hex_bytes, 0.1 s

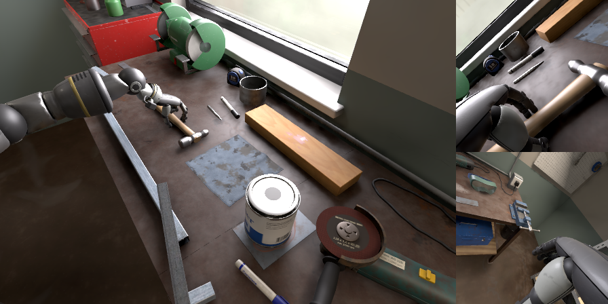R -202 250 -386, 0 100 0, 98 0 -18, 81, tips 13 -10 103, 18 89 104, 3 90 105, -11 90 102, -24 88 86. L -185 523 684, 3 100 -4, -77 0 -63, 37, tips 13 -15 104, 20 -65 106, 5 -65 104, -8 -34 55, -18 -33 49. Camera 536, -2 70 71, 100 2 0

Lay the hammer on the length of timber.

8008008008008008000008008008008008008008008008008008008008008008008008008008008008006D68008008008008008008008008008008008007F48007FF
